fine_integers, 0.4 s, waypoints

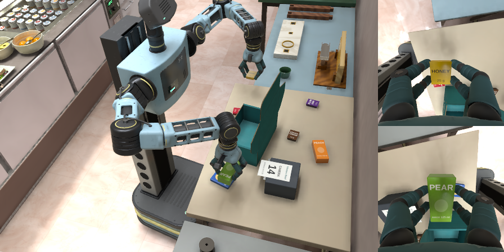R 461 -259 933, 0 0 -100, -100 0 0, 42, tips 19 -28 131, 19 30 131, -19 29 131, -19 -29 131. L 329 305 926, 0 -4 -100, 100 3 0, 33, tips 19 24 131, 19 -25 131, -19 -25 131, -19 25 131. Base. Camera 800 -978 1937, -40 60 -70, 88 47 -10
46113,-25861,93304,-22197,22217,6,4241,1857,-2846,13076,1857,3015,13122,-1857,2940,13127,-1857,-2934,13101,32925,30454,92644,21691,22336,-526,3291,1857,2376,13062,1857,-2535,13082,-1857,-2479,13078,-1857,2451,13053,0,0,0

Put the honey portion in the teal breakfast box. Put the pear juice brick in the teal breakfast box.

45741,-25424,93365,-22174,22193,-23,2742,1857,-2462,13006,1857,2398,13039,-1857,2326,13040,-1857,-2352,13013,38205,17413,94762,22301,22148,-29,1844,1857,2002,12990,1857,-1874,12932,-1857,-1952,12939,-1857,1944,12921,3,-2,0
